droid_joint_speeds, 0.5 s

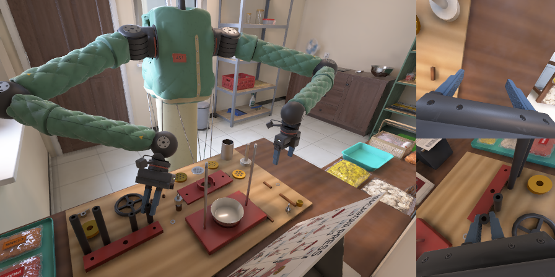R joints 68 54 -94 118 27 -89 108, 732 -300 66, 55 -39 -74, -58 -82 0, 18. L joints 69 59 -88 119 72 -83 -104, 637 278 71, -1 4 -100, -25 97 4, 90. Torso joints 730. Base. Camera 1212 -306 571, -81 33 -49, 36 93 3

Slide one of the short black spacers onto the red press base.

[0.21, 0.03, 0.07, 0.23, 0.18, -0.03, -0.26, 1.00, 0.00, 0.00, 0.00, 0.00, 0.00, 0.00, 0.00, 0.18, -0.003, 0.000, 0.000, 0.000]
